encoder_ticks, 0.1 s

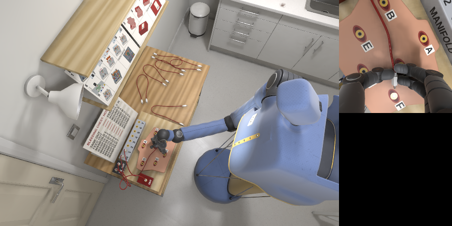R joints 8 -1 -39 105 15 -103 58, 611 119 866, 14 9 -99, 83 -55 6, 1, tips 0 -13 156, 15 6 158, -15 14 159. Torso joints 915. Base. Camera 389 439 2438, 14 -35 -93, -93 -37 0
2141,2036,1609,3241,2216,878,2709,1,0,-13,156,15,6,158,-15,14,159,915,0,0,2048

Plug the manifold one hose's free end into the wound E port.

2144,2036,1609,3248,2216,869,2710,0,0,-6,153,15,2,156,-15,6,156,915,0,0,2048
